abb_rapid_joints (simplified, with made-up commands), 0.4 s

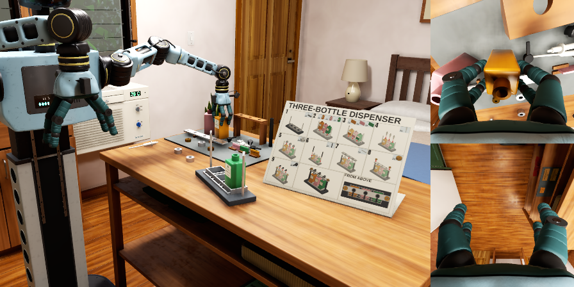R joints 115 21 -101 63 -68 99 132, 555 -125 308, 0 0 -100, 0 100 0, 112, tips 19 -66 131, 19 66 131, -19 66 131, -19 -66 131. L joints 66 123 -99 67 -65 68 -77, 72 749 91, 0 1 -100, 96 -26 0, 44, tips 19 30 130, 19 -30 131, -19 -30 131, -19 30 131. Torso joints 716. Base. Camera 1345 -464 548, -70 65 -31, 68 74 1
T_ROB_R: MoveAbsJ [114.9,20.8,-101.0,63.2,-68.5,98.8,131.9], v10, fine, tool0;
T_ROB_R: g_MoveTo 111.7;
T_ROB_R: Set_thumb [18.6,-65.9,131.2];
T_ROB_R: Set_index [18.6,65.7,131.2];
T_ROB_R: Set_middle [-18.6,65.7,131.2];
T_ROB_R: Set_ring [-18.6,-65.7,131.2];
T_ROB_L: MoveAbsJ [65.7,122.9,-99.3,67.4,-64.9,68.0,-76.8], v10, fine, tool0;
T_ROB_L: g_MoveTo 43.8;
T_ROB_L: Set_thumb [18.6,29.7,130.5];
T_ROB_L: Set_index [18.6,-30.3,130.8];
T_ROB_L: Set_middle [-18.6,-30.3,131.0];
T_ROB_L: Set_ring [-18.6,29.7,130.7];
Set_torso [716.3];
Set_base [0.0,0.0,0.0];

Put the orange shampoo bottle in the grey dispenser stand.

T_ROB_R: MoveAbsJ [114.9,20.7,-101.0,63.0,-68.5,98.8,131.9], v10, fine, tool0;
T_ROB_L: MoveAbsJ [59.8,124.5,-87.2,70.8,-66.2,74.5,-71.8], v150, fine, tool0;
T_ROB_L: g_MoveTo 28.7;
T_ROB_L: Set_thumb [18.6,12.5,126.4];
T_ROB_L: Set_index [18.6,-3.3,121.8];
T_ROB_L: Set_middle [-18.6,-2.2,122.0];
T_ROB_L: Set_ring [-18.6,2.7,121.7];
